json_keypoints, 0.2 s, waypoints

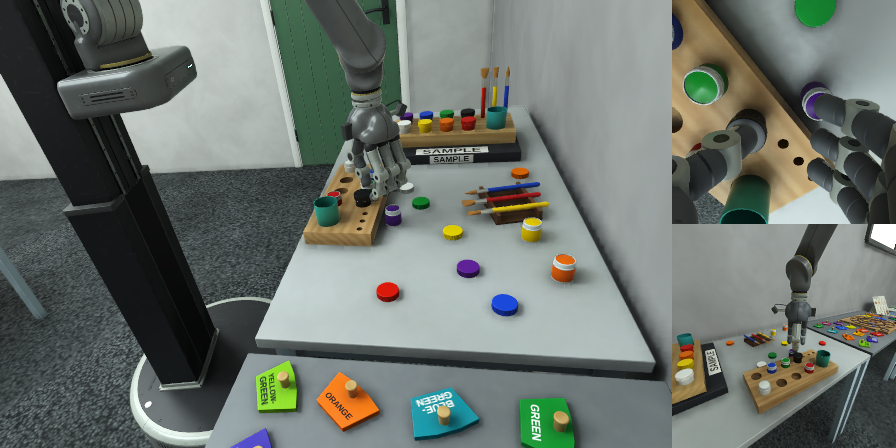R 571 -121 98, 0 0 -100, 58 -82 0, 43, tips 0 -34 176, 30 32 178, 0 32 178, -30 32 178. Base. Camera 549 -961 530, -8 84 -53, 99 0 -14
{"arm": {"points": [571.5, -120.7, 218.2, 553.1, -95.1, 98.2, 589.5, -146.7, 98.3], "thumb": [0.0, -34.1, 175.8], "index": [30.3, 31.8, 178.1], "middle": [0.0, 32.3, 178.2], "ring": [-30.3, 32.4, 177.9]}, "base": [0.0, 0.0, 0.000]}

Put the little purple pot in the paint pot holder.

{"arm": {"points": [583.7, -128.8, 218.2, 569.6, -100.7, 98.2, 597.3, -157.0, 98.2], "thumb": [0.0, -33.8, 175.9], "index": [30.3, 31.6, 178.4], "middle": [0.0, 32.5, 178.2], "ring": [-30.3, 32.5, 177.9]}}
